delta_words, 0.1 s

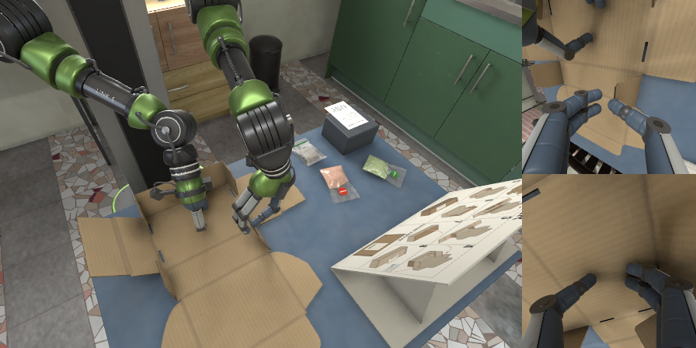R -123 622 385, 8 100 3, -24 -1 97, 39, tips 0 -26 143, 12 31 144, -12 29 146. L -1 555 330, -33 90 -30, 80 43 41, 8, tips 0 7 142, 12 -18 146, -12 -18 147. Base. Camera 640, 2 77 64, 100 -3 0

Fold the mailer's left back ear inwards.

R left 2 down 12 tipaway 0 open 9t500493502i500502503m500503501 L left 27 down 28 near 14 tipnear 2 ccw 1 tipright 6 open 11t500512504i500499500m500500500 B500500500
